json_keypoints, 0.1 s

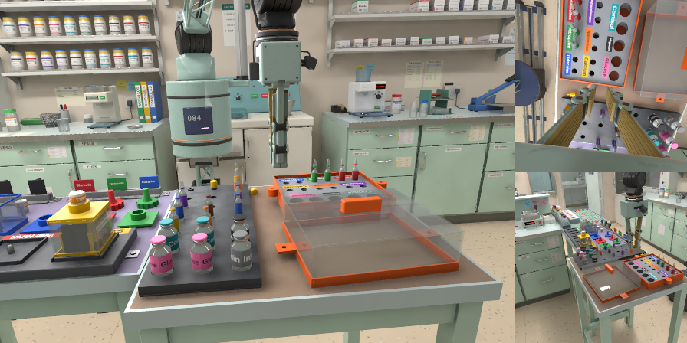R 858 245 128, -1 0 -100, 100 -1 -1, 27. Base. Camera 1572 137 306, -96 8 -29, 9 100 -3
{"arm": {"points": [859.3, 244.6, 248.5, 834.4, 245.3, 128.8, 881.4, 244.8, 128.2]}, "base": [0.0, 0.0, 0.000]}

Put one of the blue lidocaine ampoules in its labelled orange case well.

{"arm": {"points": [895.7, 200.4, 246.3, 872.1, 200.1, 126.4, 919.1, 199.7, 126.3]}, "base": [0.1, -0.2, 0.000]}
